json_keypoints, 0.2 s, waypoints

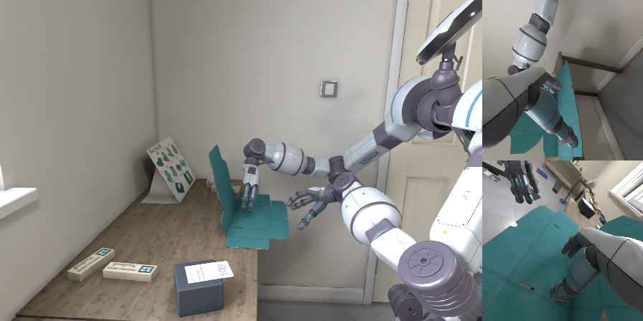R 711 -314 815, 14 3 -99, 16 99 5, 90, tips 22 2 153, 30 113 155, 6 113 154. L 539 -138 837, 69 -10 -72, -3 99 -16, 119, tips 21 13 152, 30 -130 154, 6 -130 154. Base. Camera 794 1027 1333, -3 -97 -24, -100 3 1
{"right": {"points": [694.9, -316.9, 933.4, 702.7, -368.3, 811.9, 719.9, -259.3, 817.2], "thumb": [21.9, 2.4, 153.2], "index": [30.2, 113.2, 154.8], "middle": [5.7, 113.3, 154.3]}, "left": {"points": [456.0, -126.3, 923.6, 536.4, -69.3, 826.0, 541.0, -206.4, 848.9], "thumb": [21.2, 13.5, 151.9], "index": [29.9, -129.7, 153.6], "middle": [5.8, -130.2, 154.5]}, "base": [0.0, 0.0, 0.000]}

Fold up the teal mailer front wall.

{"right": {"points": [695.2, -316.3, 932.3, 702.7, -367.9, 810.9, 720.3, -259.0, 815.9], "thumb": [21.9, 2.7, 153.3], "middle": [5.7, 113.5, 154.3]}, "left": {"points": [423.3, -154.6, 882.4, 526.7, -96.8, 810.3, 514.9, -235.1, 816.4], "thumb": [20.5, 13.9, 151.7], "index": [29.9, -129.6, 153.6]}}
